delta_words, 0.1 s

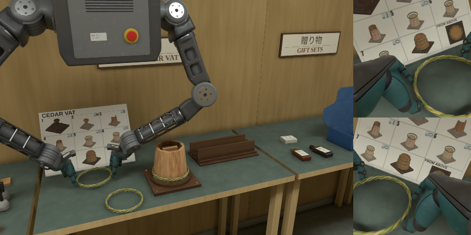R -297 657 1136, -30 95 -9, -35 -2 94, 33, tips 15 14 124, 15 80 125, 7 44 74, -10 40 66. L -449 666 1083, 30 95 11, 34 0 -94, 32, tips 15 -15 125, 16 -80 125, 6 -44 74, -10 -40 66. Base. Camera 692, 0 33 94, 100 1 0

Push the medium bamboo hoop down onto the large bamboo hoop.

R right 3 up 13 tipaway 0 close 3t501501500i501497500m500500500r500500500 L left 2 up 12 near 1 tipaway 0 close 1t503499500i500500500m500500500r500500500 B500500500
